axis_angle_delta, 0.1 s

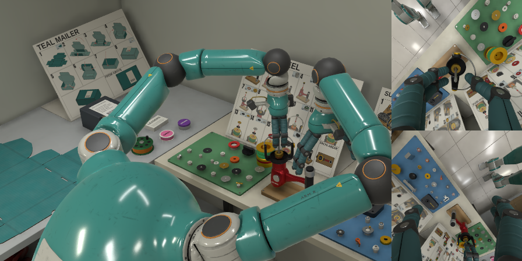R 482 -156 254, 1 0 -100, -90 43 0, 126, tips 0 -75 146, 12 74 147, -12 74 147. L 563 85 176, 1 0 -100, 63 78 0, 29, tips 0 24 146, 12 -22 147, -12 -23 147. Base. Camera -536 -1011 1153, 51 69 -52, 77 -63 -8

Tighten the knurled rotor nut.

right position: 0.0 0.0 0.0
left position: 0.0 0.0 0.2; gripper: 3.0; thumb: 0.0 0.0 0.0; index: 0.0 0.0 0.0; middle: 0.0 0.0 0.0
base: 0.0 0.0 0.0
